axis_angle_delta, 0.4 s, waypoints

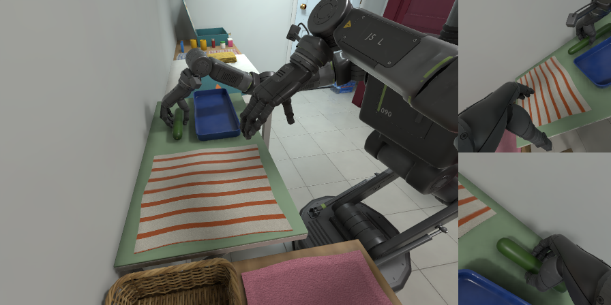R 713 -320 881, 0 0 -100, 100 -9 0, 31, tips 16 23 124, 21 70 125, 4 70 125, -13 69 121, -28 68 109. L 503 -21 1005, 0 0 -100, -100 0 0, 96, tips 15 12 123, 21 -106 124, 4 -106 125, -13 -107 122, -28 -104 102. Base. Camera 695 354 1264, -19 -75 -64, -96 28 -5

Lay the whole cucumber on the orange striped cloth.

right position: 0.0 0.0 2.1; gripper: 1.6; thumb: 0.0 1.2 -0.3; index: 0.0 -0.7 -0.2; middle: 0.0 -0.3 -0.1; ring: 0.0 -0.2 0.0; little: 0.0 -0.1 0.0
left position: 0.2 0.8 -0.2; rotation: 0.10 0.07 -0.99 0.8; gripper: 9.1; thumb: 0.0 -0.8 0.1; index: 0.0 0.8 0.1; middle: 0.0 0.8 0.0; ring: 0.0 0.9 0.0; little: 0.0 0.6 0.3
base: 0.0 0.0 0.0
